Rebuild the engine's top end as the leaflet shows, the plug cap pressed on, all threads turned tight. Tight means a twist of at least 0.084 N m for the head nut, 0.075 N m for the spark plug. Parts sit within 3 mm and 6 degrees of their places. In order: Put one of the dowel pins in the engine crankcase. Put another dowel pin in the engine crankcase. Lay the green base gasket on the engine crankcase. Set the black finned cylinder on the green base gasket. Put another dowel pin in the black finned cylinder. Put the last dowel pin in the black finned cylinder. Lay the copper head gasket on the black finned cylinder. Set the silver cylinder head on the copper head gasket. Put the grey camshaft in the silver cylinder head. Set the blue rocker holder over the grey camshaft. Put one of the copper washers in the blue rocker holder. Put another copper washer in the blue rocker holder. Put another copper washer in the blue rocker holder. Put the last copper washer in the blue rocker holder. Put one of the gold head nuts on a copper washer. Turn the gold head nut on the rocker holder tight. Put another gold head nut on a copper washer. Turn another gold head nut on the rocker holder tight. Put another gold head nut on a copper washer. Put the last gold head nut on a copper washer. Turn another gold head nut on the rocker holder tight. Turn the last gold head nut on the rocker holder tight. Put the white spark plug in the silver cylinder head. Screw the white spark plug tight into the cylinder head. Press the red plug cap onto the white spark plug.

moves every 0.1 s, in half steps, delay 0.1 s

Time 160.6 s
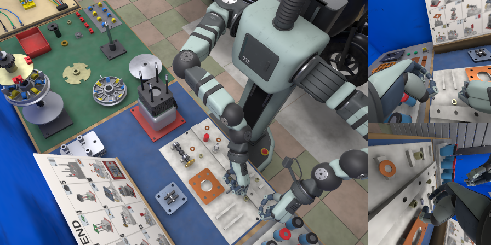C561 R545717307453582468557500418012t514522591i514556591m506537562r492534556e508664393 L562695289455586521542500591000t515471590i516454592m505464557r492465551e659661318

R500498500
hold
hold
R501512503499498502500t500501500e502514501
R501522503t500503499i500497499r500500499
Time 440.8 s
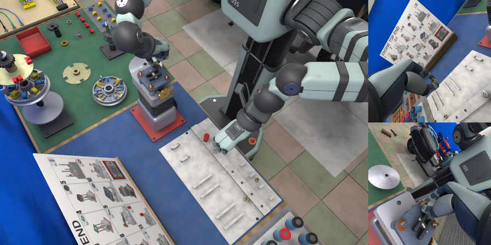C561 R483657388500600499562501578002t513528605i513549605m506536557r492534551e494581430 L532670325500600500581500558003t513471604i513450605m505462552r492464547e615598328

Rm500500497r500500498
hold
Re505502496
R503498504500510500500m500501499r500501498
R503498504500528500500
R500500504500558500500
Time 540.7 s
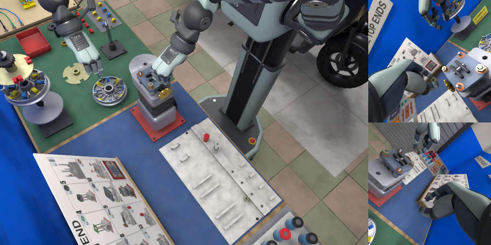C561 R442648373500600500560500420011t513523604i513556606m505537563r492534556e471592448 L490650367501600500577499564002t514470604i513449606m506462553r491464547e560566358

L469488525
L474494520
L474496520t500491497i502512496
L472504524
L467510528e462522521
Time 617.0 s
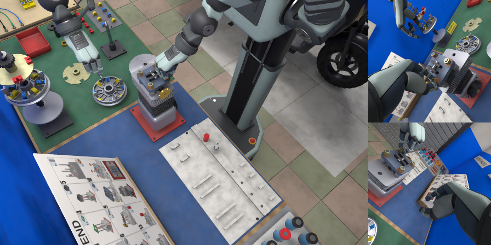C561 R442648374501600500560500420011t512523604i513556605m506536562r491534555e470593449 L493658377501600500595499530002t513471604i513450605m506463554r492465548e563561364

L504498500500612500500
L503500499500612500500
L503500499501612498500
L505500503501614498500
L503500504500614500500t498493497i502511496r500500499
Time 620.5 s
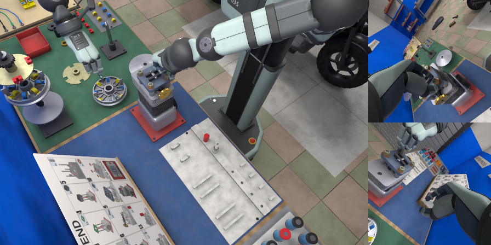C561 R442648373501600500560500420011t512523604i513556605m506536562r491534555e470592449 L493656377502600500565499424010t512476604i512445606m505463560r492466555e568571348

L501496503499396502500
L499498502500396500500
L498498504500396500500
L498498504499396502500
L500498504499396502500
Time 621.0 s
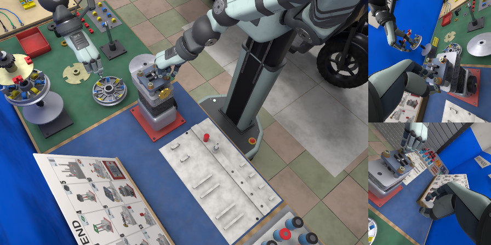C561 R442648373500600500560500420011t512523604i513556605m506536562r491534555e470593449 L493656377502600500599498511010t512477604i512445606m505463562r492466555e567561361

L500498504500396500500e436498606
L501498503500394500500
L503500499499394502500e434530567
L504500497499402502500e436540541
L504508497500438500500
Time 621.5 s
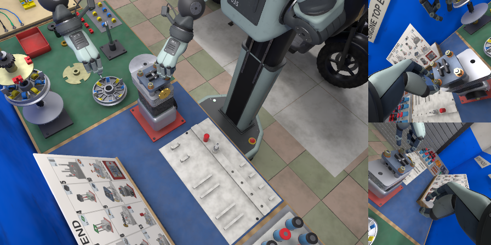C561 R442648374501600500560499420011t512523604i513556605m506536562r491534555e470593449 L493656377501600500547500588010t512477604i512445606m505463562r492466555e551560387

L504514497500478500500
hold
L507502499
hold
hold
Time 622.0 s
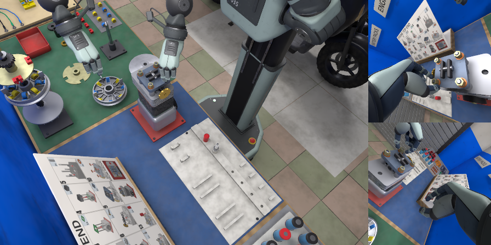C561 R442648374501600500560500420011t512523604i513556605m506536562r491534555e470592449 L493658377501600500521500598010t512477604i512445606m505463562r492466555e546565390

hold
hold
L500498500t500497500i500504500
Lt501495500i501506500
Li501506500
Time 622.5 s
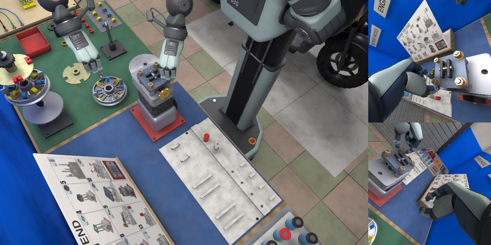C561 R442648374501600500560499420011t512523604i513556605m506536562r491534555e470592449 L493658377501600500522500598009t512476604i512445606m505463562r492466555e546565390

L503500499t500496500
Lt500498499i500504499
Lt501493498i501507497m500500498r500500499
L503500499500510500500t501489496i502511495m500500497r500500497
L503498499500528500500i502510496
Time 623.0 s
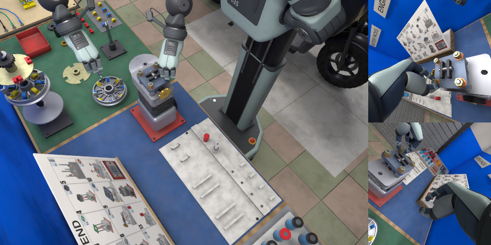C561 R442648374501600500560499420011t512523604i513556605m506536562r491534555e470592449 L492658377501600500522500597003t513473604i513451605m505463561r492466555e545565390

L503498499502562501500t501489497m500500497
L503498499502594501500r500500498
L505498498502608501500m500500497r500500498
L505498498499610502500e564502382
L504498497499608502500m500500497r500500498e563514386
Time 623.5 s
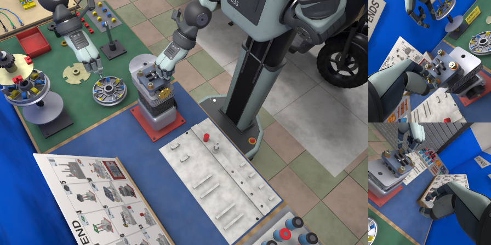C561 R442648374501600500560499420011t512523604i513556605m506536562r491534555e470592449 L493658377501600500582499557002t513472604i514451605m505463557r492466551e556560377

L504500497500604500500e559522404
L503498499500606500500
L503500499500610500500m500500498r500499498
L504500497501612498500
L503500499501612498500
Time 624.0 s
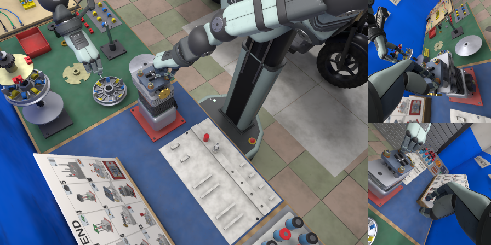C561 R442648374500600500560500420011t512523604i513556605m506536562r491534555e470593449 L492658377501600500593499462002t515471604i513450605m506463554r492466548e570566352

L504500502500614500500
L504502502500614500500t497492497i502512496m500499499r500499499
L504500500500612500500
L504500500498612499500
L504500500498612499500
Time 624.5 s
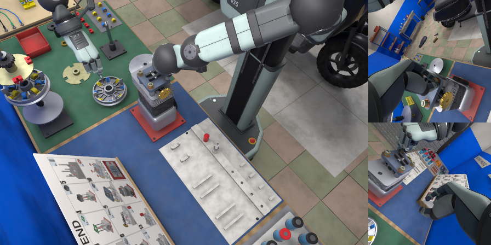C561 R442648374501600500560499420011t512523604i513556605m506536562r491534555e470592449 L492658377500600500514500401002t513470604i513449606m506462553r492464547e559575349

L504500500499612497500t501493498r500499500
L504500500499612497500
L504500500500612500500
L504500500500612500500
L504500500498610499500
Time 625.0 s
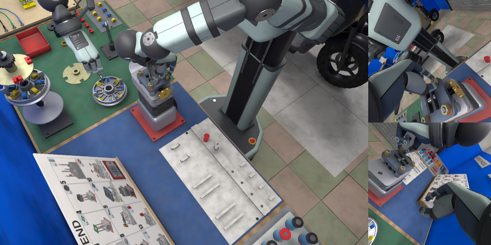C561 R442648374501600500560499420011t512523604i513556605m506536562r491534555e470592449 L492658377500600501421501439002t512470604i513450605m506462553r492464547e539582365

L505500498498574499500e471508564
L504498497500530500500
hold
hold
Lt502492498i502510497
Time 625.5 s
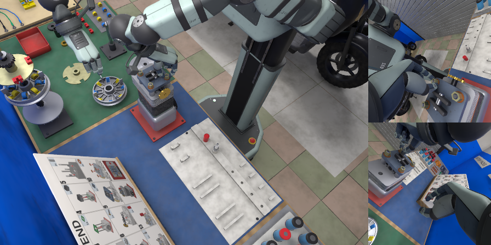C561 R442648374501600500560499420011t512523604i513556605m506536562r491534555e470592449 L492658377501600500402501479002t511471604i513450605m506462552r492463547e533583378

L503496499t502497499i501504499
L503492499t501500500i499500500
L504488497499492502500t501501500i499500500
L505490498499456502500t500501500i500500499
L504496500500416500500t500502500i500500499
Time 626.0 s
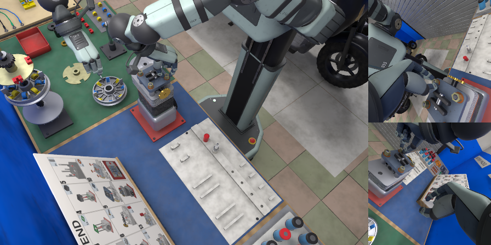C561 R442648374501600500560499420011t512523604i513556605m506536562r491534555e470593449 L492656377501600500404501473004t512472604i513448606m506462552r492463547e534582378

L503500499500398500500t500503500i500498500
L504500497500396500500t500504500i500496500
L504498500500396500500i500496500
L504498502499396502500
L504498502499396502500m500500501r500500501
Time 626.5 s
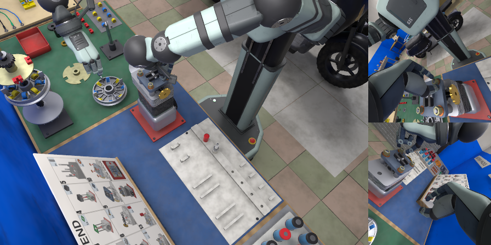C561 R442648373501600500560500420011t512523604i513556605m506536562r491534555e470592449 L493656376501600500465500406010t512476604i513445605m506462552r492463547e545579359

L502498501500396500500m500501504r500501504
L502498501502396501500i500501500m500502506r500503505e570486455
L502498501499396502500t501501500m500501506r500502506
L502498501499396502500m500500505
L499498502499396502500m500500504r500500503
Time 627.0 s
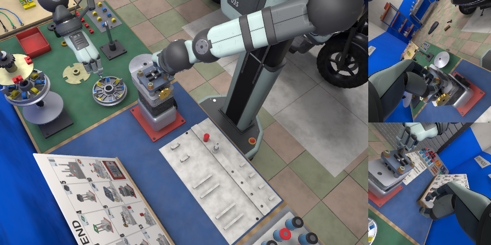C561 R442648373501600500560500420011t512523604i513556605m506536562r491534555e470592449 L493656376501600500558499418010t512477604i513444605m506464559r492466553e565573347

L499496502500396500500m500500502r500500502
L499496502500398500500m500500502
L498498504499398502500e480464555
L500498504499396502500
L501498503500396500500
